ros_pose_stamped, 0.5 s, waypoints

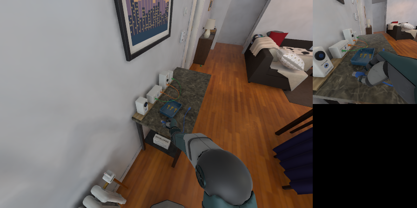R 146 682 99, -43 61 -67, 82 58 0, 3, tips 17 34 124, 16 60 125, 7 45 63. Base. Head 75 45. Camera -39 252 769, 18 68 -71, 97 -26 0
pose: {position: {x: 0.1457, y: 0.6816, z: 0.0989}, orientation: {x: -0.421, y: -0.811, z: -0.187, w: 0.361}}
gripper: {position: 0.0033}
thumb: {thumb_x: 0.0166, thumb_y: 0.0339, thumb_z: 0.1243}
index: {index_x: 0.0156, index_y: 0.0596, index_z: 0.1252}
middle: {middle_x: 0.0068, middle_y: 0.0449, middle_z: 0.0626}
base: {forward: 0.0000, left: 0.0000, turn_left: 0.000}
head: {pan: 1.308, tilt: 0.787}

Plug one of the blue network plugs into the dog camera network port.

pose: {position: {x: 0.2324, y: 0.6634, z: 0.0993}, orientation: {x: -0.471, y: -0.783, z: -0.209, w: 0.349}}
gripper: {position: 0.0002}
thumb: {thumb_x: 0.0169, thumb_y: 0.0409, thumb_z: 0.1223}
index: {index_x: 0.0166, index_y: 0.0525, index_z: 0.1232}
middle: {middle_x: 0.0068, middle_y: 0.0450, middle_z: 0.0626}
